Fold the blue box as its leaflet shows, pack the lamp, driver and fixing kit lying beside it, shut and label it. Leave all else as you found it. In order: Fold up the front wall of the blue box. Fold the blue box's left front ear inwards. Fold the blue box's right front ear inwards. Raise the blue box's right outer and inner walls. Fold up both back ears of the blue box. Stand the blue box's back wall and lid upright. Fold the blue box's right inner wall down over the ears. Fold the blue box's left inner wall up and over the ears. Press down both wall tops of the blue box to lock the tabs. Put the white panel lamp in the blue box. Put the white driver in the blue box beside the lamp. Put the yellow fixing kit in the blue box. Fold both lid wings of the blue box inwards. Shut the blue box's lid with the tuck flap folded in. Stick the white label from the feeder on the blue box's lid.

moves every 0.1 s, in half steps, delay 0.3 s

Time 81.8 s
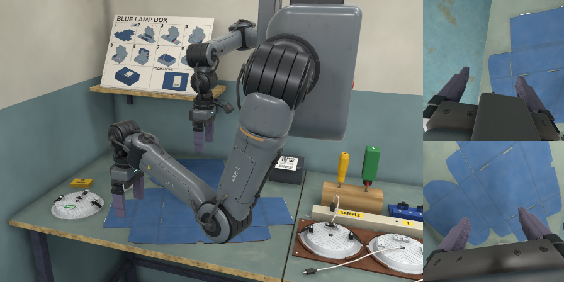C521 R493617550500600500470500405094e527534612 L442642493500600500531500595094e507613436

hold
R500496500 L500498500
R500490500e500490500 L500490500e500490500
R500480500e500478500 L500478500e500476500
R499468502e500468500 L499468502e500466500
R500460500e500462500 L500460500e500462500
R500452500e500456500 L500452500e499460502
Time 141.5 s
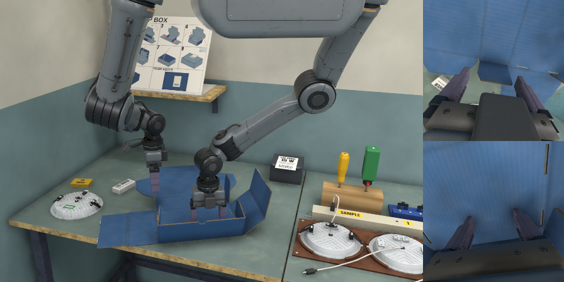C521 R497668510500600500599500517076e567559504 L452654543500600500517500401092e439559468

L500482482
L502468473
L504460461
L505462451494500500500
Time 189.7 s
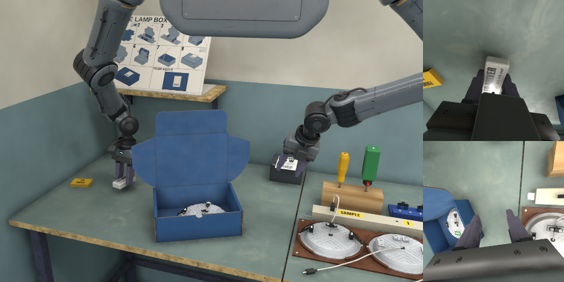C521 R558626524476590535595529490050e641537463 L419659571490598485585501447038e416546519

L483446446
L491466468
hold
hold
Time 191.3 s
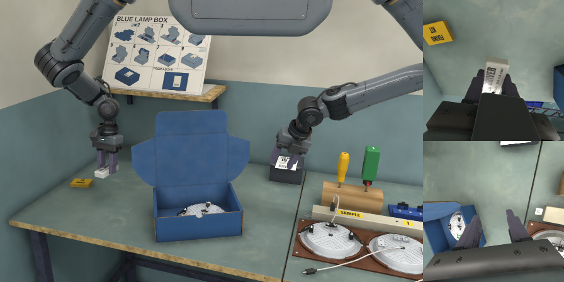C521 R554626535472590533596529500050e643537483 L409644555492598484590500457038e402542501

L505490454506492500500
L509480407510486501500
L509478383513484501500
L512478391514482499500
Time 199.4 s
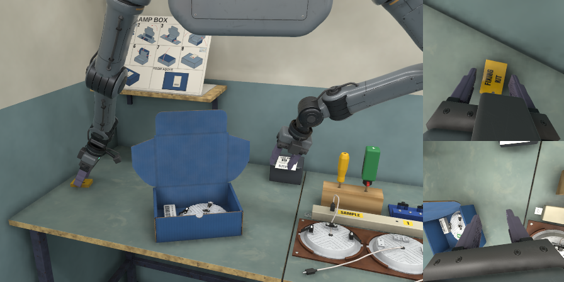C521 R554626535472590533596529500050e643537483 L376666579453588502505500600067e428552520

L500502500500500500496
hold
L502500501500500500496
hold
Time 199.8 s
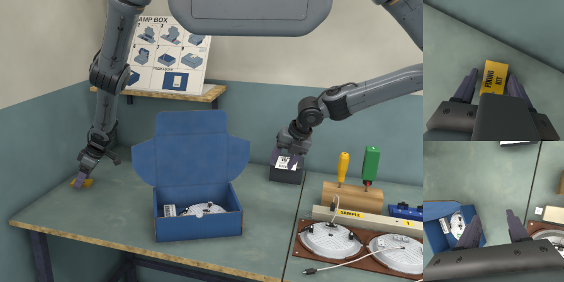C521 R554626535472590533596529500050e643537483 L376667579453588502505500600058e428552522

L500500500500500500496
hold
L500498500500500500496
hold
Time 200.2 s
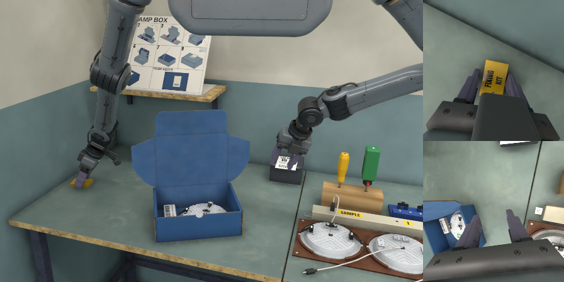C521 R554626535472590533596529500050e643537483 L376667579453588502505500600050e428552522

L498500499500500500496
hold
hold
hold
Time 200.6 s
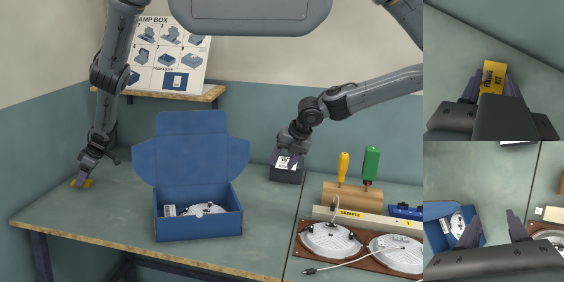C521 R554626535472590533596529500050e643537483 L376667579453588502505500600045e428552521

L500500500500500500496
L500494500
L500484500
L504466498
L514448499e472512423
L514456499
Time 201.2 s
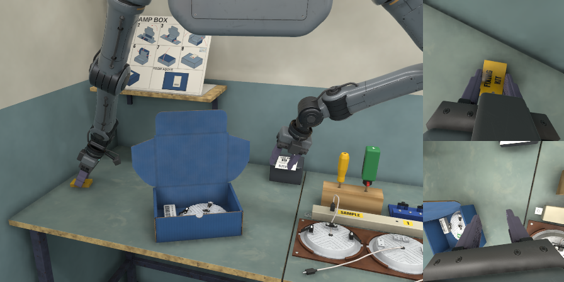C521 R554626535472590533596529500050e643537483 L376666579453588502505500600044e427553518

L506480500
hold
hold
L497470463
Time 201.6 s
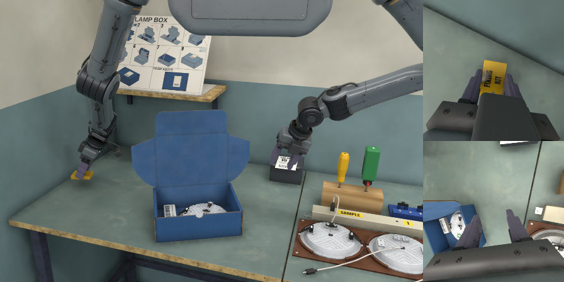C521 R554626535472590533596529500050e643537483 L378657579453588502505500600044e423555507

L499442428498504499500
L506440402497512497500
L519450405495518496500
L531462403494524495500e484474381
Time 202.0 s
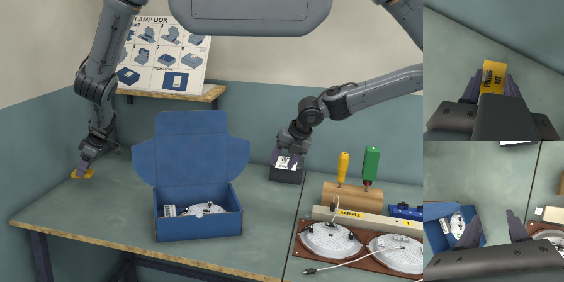C521 R555626535472590533596529500050e643537483 L379652574453588502505500600044e420555493

L538472398491530495500
L541480398490532494500
L547484400491534492500
L548484402491534492500e486446409
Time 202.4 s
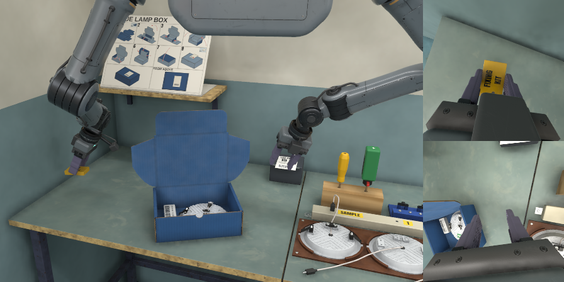C521 R554626535472590533596529500050e643536483 L384642552457590506521503598044e416550466

L546484402490534494500e480436419
L546484405491534492500e479432429
L553486406491534492500
L563486415489538491500
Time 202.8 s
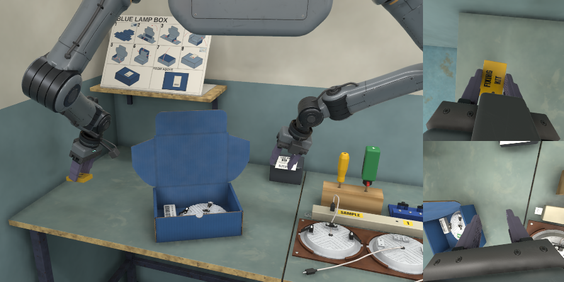C521 R554626535472590533596529500050e643537483 L394638530464593510545508589044e414538446

L577486427489538491500
L590490443488538492500
L599494456488538492500e473472503
L603496473491538492500
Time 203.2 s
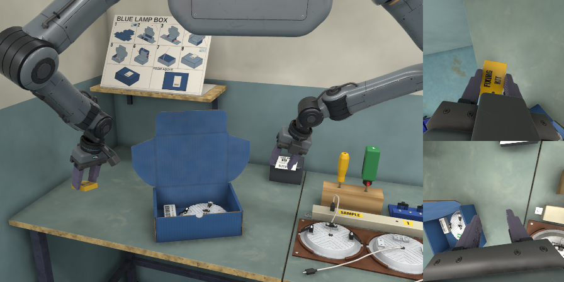C521 R554626535472590533596529500050e643537483 L407635510473595512569511572044e409523435

L607498484491536492500
L611500491489536491500
L613500492489536491500
L609500497491532492500e501544541
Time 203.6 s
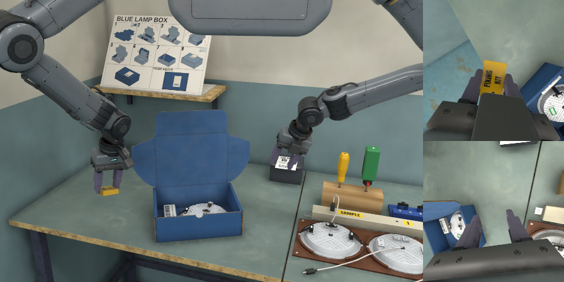C521 R554626535472590533596529500050e643537483 L429633502482598511587511548044e404521437

L610502505492528493500e511556549
L607506524494520495500
L596516536497512497500
L557538526498506499500
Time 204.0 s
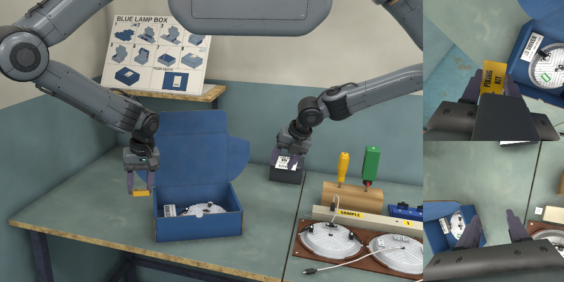C521 R554626535472590533596529500050e643537483 L453633501490599507597508523044e405531446

L519560509
L500572497
L498574499
L499576502
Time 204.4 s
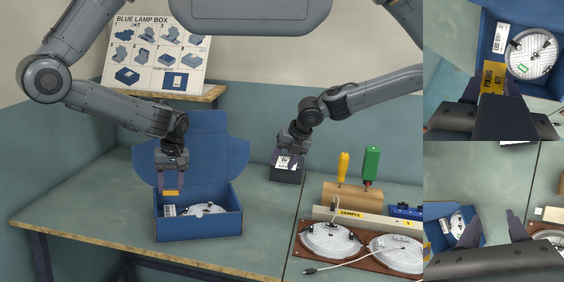C521 R554626535472590533596529500050e643537483 L470639507492599506599507515044e414543453

L498578499
L500564497
L501546493
L502530491
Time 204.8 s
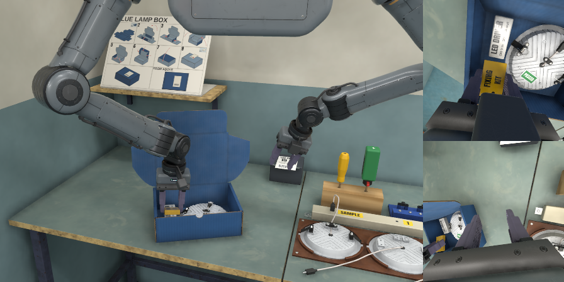C521 R554626535472590533596529500050e643537483 L469656506492600506599507515044e423548454

L501520493
L501510496
hold
hold
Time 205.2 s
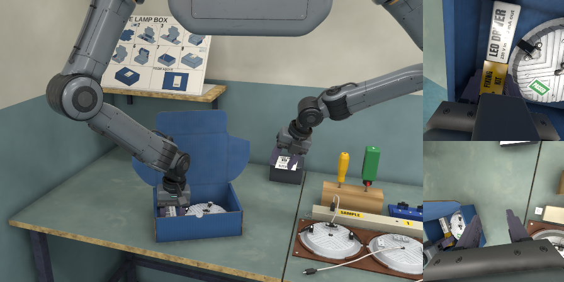C521 R554626535472590533596529500050e643537483 L470666505492599506599507515045e426551455

hold
L500502500499500502510
L500502500499500502509
hold
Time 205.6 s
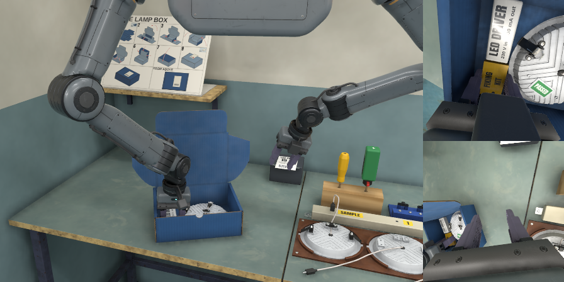C521 R554626535472590533596529500050e643537483 L470666505492599506599507515045e426551455

L500500500
L500484500
L501456496
L501430490e458472485
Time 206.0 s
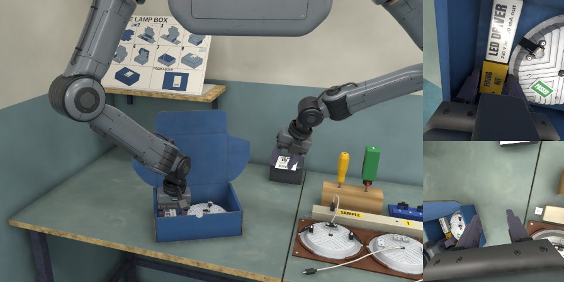C521 R554626535472590533596529500050e643537483 L470667504492599506599507515054e427551455

L502410486e449464485
L500402484e448462489
L502404486e448466499
L502428489e459478507
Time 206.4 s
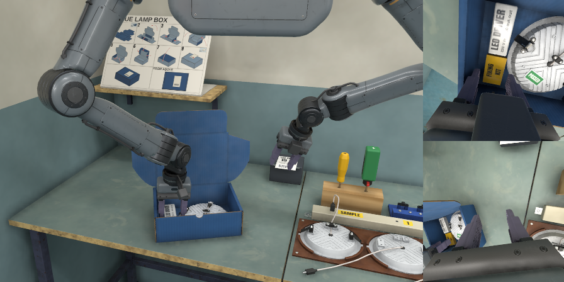C521 R554626535472590533596529500050e643537483 L470652503492599506599507515054e419546452

L501466493500500500500e479488506
Le493496502
hold
hold
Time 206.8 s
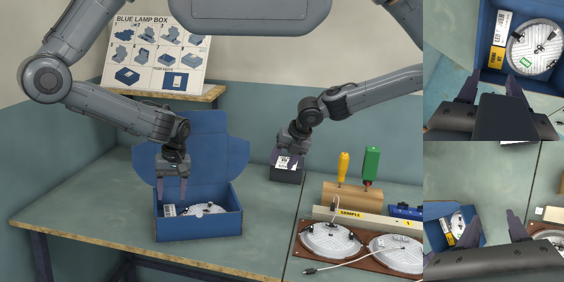C521 R554626535472590533596529500050e643536483 L470637501492599506599507515054e411540453

R500494500 L500496500
R500482500e500482500 L500482500e500482500
R500466500e500464500 L500466500e501464498
R500458500e500456500 L500458500e501456498
R500460500e500460500 L500460500e501458498
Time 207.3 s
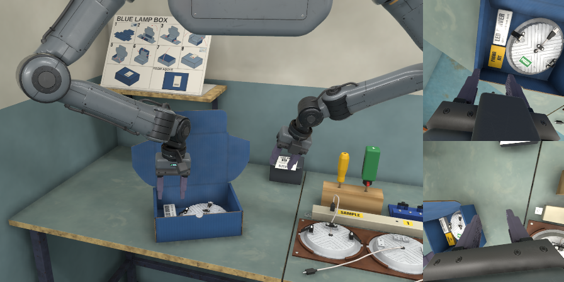C521 R554625535472590533596529500050e643535483 L470637500492599506599507515054e411539453

R500468500e498468499 L500468500e501466498
Re498484499 L500486500e500482500
Le500496500
R500500500
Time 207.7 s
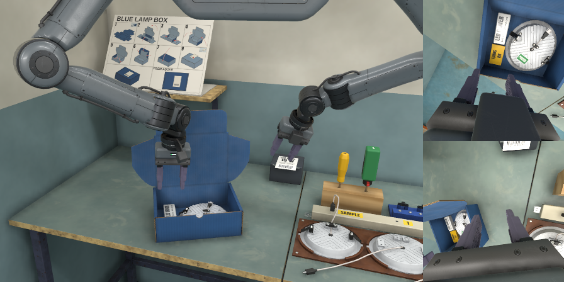C521 R554616535472590533596529500050e643526483 L470628500492599506599507515054e411530453

hold
hold
hold
B494499502
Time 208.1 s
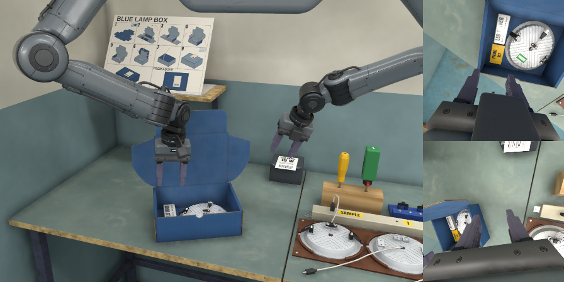C521 R554616535472590533596529500050e643526483 L470627500492599506599507515054e411529453

B482497507
B469494512
B458492516
B449491520
B443490522
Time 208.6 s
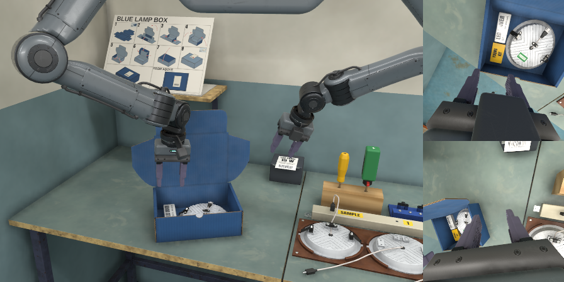C521 R554615531472590532596529501050e644526478 L470627495492599506598507517054e412529443

B440489523
B441488523
B444489522
B451491519
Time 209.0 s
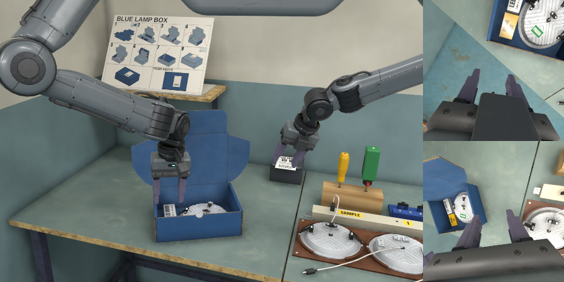C521 R553616509470590530595529507050e646526462 L472627468491599505597507523054e417529412

B460493515
B472495511
B485497507
hold
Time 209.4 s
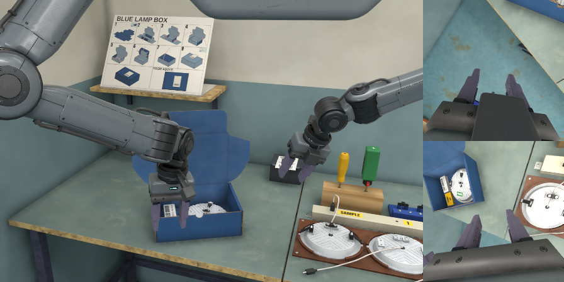C521 R554616487468590528595529513050e649526447 L475627441491599505595507529054e424529383

hold
hold
hold
hold
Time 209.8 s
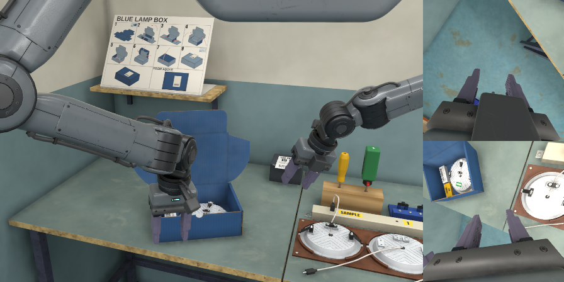C521 R554616482468590528594529515050e650526445 L476627435491599505595507530054e425529379

hold
R489492531489518504500 L481488547503522497500
R479484561478536507500 L463474592507546492500
R474480576475540507500 L454470608509552492500
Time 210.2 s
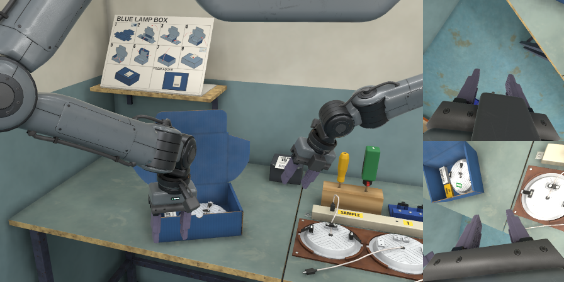C521 R554616482468590528594529515050e650526445 L476627435491599505595507530054e425529379

R480482565476538506500 L460472595508548494500
R483484562476538506500 L461474591507546492500e569538499
R479482564476538506500 L460474592507546492500e574552525
R479482564476538506500 L460474592507548492497
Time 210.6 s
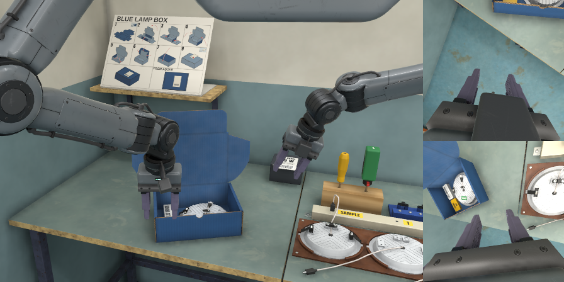C521 R549612496470593521592534483050e642531451 L468621456499599512600502496054e430530376

R478482565475538507500 L457472598508552494500
R477482570472540508500 L456470602507554492500e473544622
R475480574472544508500 L457470608507556492500e412512641
R474480576472544508500 L455468609507556492500e373474644
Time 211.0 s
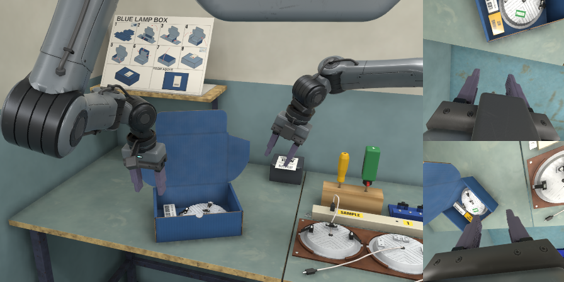C521 R545608510469594513581533451050e630536461 L458615477510598517592498460054e441542388

R474480573472544508500 L454468608507556492500e372446641
R477480573472544508500e451474571 L454468608508556491500e395432636
R477480573473542506500e462458578 L452470607508556491500e421428633
R478480574473542506500e458460570 L454470605507554492500e448428630
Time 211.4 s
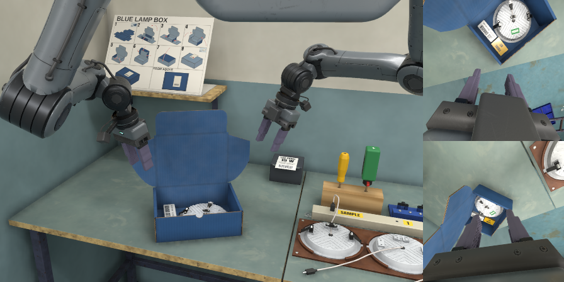C521 R539604526466594503557523421050e616537473 L449608501522596515567496426051e418539418

R478482568473542506500 L453472603508552494500e483442626
R479482567475540507500 L455472601508550494500
R479500545483528504500 L477494570507536495500
R481526516 L502522531e513486543
